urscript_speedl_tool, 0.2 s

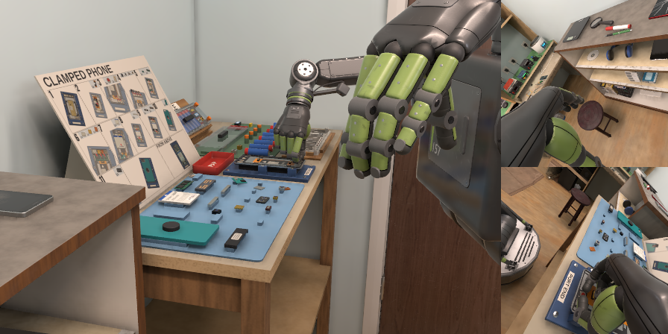R 116 363 1226, 1 100 -1, -31 0 -95, 0, tips 19 35 107, 19 56 108, 6 44 66, -10 42 59, -22 40 54. L 127 110 428, 0 100 -1, 81 1 59, 96, tips 15 12 123, 21 -106 124, 4 -106 125, -13 -107 122, -28 -104 102. Base. Camera 388, 0 29 96, 100 -1 0

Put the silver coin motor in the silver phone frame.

speedl(in_tool([0.000, 0.000, 0.000, 0.00, 0.00, 0.00]), a=5) # right
rq_move(255) # right
set_thumb([0.002, -0.016, 0.006]) # right
set_index([-0.005, 0.009, 0.005]) # right
set_middle([0.000, 0.000, 0.000]) # right
set_ring([0.000, 0.000, 0.000]) # right
set_little([0.000, 0.000, 0.000]) # right
speedl(in_tool([0.000, 0.000, 0.000, 0.00, 0.00, 0.00]), a=5) # left
rq_move(0) # left
set_thumb([0.000, 0.000, 0.000]) # left
set_index([0.000, 0.000, 0.000]) # left
set_middle([0.000, 0.000, 0.000]) # left
set_ring([0.000, 0.000, 0.000]) # left
set_little([0.000, 0.000, 0.000]) # left
set_base([0.000, 0.000, 0.00])
